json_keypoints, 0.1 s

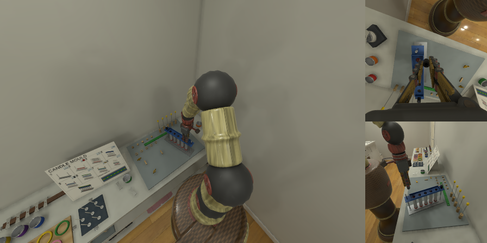R 427 -188 257, 0 1 -100, -35 94 1, 18. Base. Camera 38 143 1057, 52 -39 -76, -60 -80 0
{"arm": {"points": [426.9, -188.9, 376.7, 434.1, -205.6, 256.6, 420.8, -170.3, 256.8]}, "base": [0.0, 0.0, 0.000]}

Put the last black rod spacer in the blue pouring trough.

{"arm": {"points": [419.0, -218.3, 389.2, 425.1, -234.1, 269.2, 413.0, -202.3, 269.2]}, "base": [-0.1, -0.1, 0.000]}
